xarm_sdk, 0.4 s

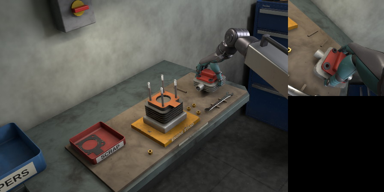R 847 -60 63, 0 0 -100, 97 25 0, 93, tips 15 -9 122, 21 104 119, 4 102 123, -12 103 119, -28 96 101. Base. Camera 30 644 658, 77 -37 -52, -49 -86 -11
arm.set_servo_cartesian([847.3, -60.1, 63.3, -179.9, 0.2, 104.6])
arm.set_gripper_position(850)
arm.move_thumb(15.3, -9.2, 122.3)
arm.move_index(20.9, 103.6, 118.9)
arm.move_middle(3.8, 101.6, 122.9)
arm.move_ring(-12.4, 102.6, 119.1)
arm.move_little(-28.4, 95.8, 101.4)
base.move(0.0, 0.0, 0.0)

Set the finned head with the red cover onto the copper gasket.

arm.set_servo_cartesian([846.5, -56.4, 83.2, -179.9, 0.3, 104.6])
arm.set_gripper_position(748)
arm.move_thumb(13.0, 32.8, 120.3)
arm.move_index(20.7, 80.4, 123.0)
arm.move_middle(4.1, 85.1, 123.1)
arm.move_ring(-12.1, 94.5, 121.1)
arm.move_little(-28.4, 95.7, 101.4)
